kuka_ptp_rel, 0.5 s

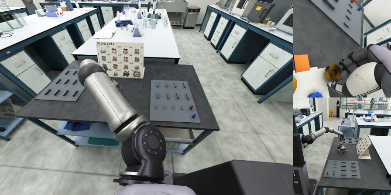R joints 119 39 -39 53 -4 -90 142, 306 -563 97, 0 0 -100, -96 29 0, 12, tips 12 27 104, 16 55 106, 4 47 102, -8 36 47. Torso joints 714. Base. Head -86 49. Camera 57 -78 604, 5 -66 -75, -100 -7 0

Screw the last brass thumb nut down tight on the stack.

PTP_REL {A1 -0.06, A2 0.07, A3 0.03, A4 -0.12, A5 0.00, A6 -0.05, A7 -0.04}
GRIP(0.2)
SET_thumb({thumb_x -7.4, thumb_y -17.3, thumb_z 9.9})
SET_index({index_x 1.5, index_y 12.1, index_z 4.7})
SET_middle({middle_x 0.0, middle_y 0.1, middle_z -0.5})
